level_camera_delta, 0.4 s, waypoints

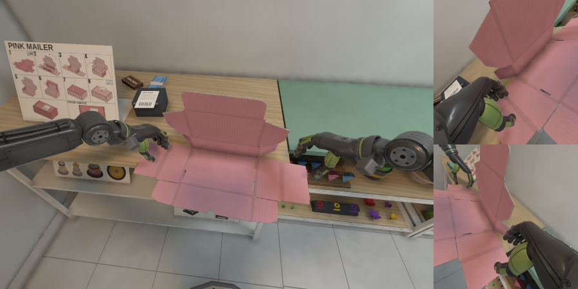R 255 463 344, -26 96 7, -50 -19 85, 54, tips 15 12 124, 21 80 125, 4 81 125, -13 81 122, -27 83 109. L -195 517 427, 15 99 -1, -53 7 -84, 46, tips 15 -19 124, 21 -79 125, 4 -81 125, -12 -81 122, -27 -82 110. Base. Head 7 48. Camera 571, 0 75 67, 100 0 0

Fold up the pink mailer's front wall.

R496502496498506501498t500502500i500500500m500500500r500500500l500500500 L504499500500497499506t500506500i501499501m500501501r500501500l499499499 B500500500
